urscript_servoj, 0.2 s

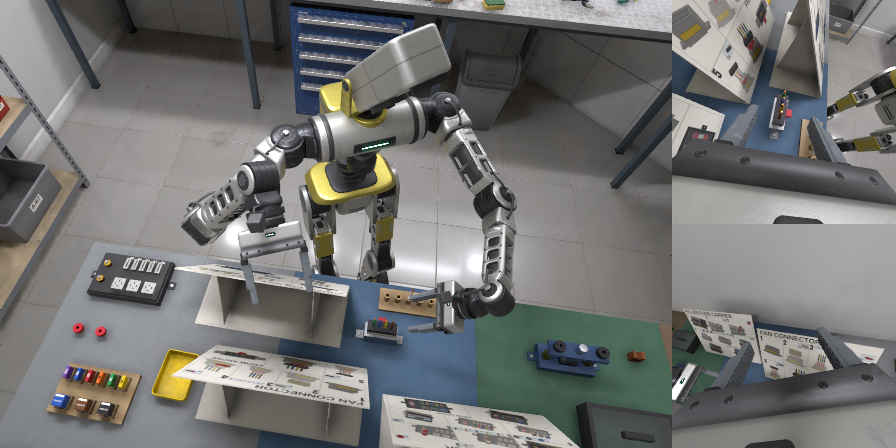R joints 84 55 -29 107 -120 104 32, 499 -338 487, 82 -4 -57, -5 -100 0, 89. L joints 79 8 -65 47 -69 90 -78, 523 -32 211, -32 -64 -70, -90 45 0, 70. Torso joints 467. Base. Camera 842 -367 1229, -51 19 -84, 31 95 3
servoj([1.4675, 0.9653, -0.5084, 1.8673, -2.0884, 1.8090, 0.5637]) # right
rq_move(49) # right
servoj([1.3735, 0.1468, -1.1366, 0.8214, -1.2031, 1.5770, -1.3682]) # left
rq_move(93) # left
set_torso([0.467])
set_base([0.000, 0.000, 0.0000])

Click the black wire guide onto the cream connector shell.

halt
